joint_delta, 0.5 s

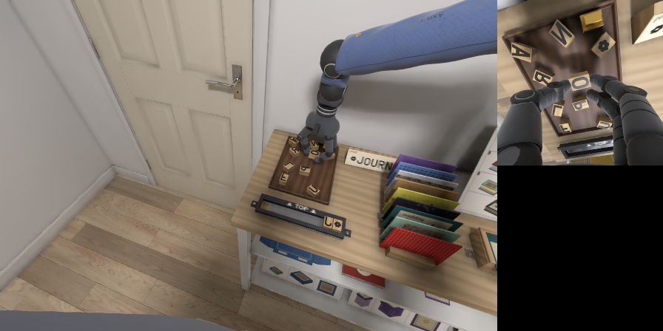R joints 109 6 -125 90 -57 19 -82, 795 81 59, 0 1 -100, -25 -97 -1, 28, tips 0 -27 176, 15 25 178, -15 22 177. Torso joints 669. Base. Camera 130 32 664, 61 29 -73, 43 -90 0

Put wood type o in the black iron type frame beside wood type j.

R504564557649452433842485t500504499i500493498m500500500
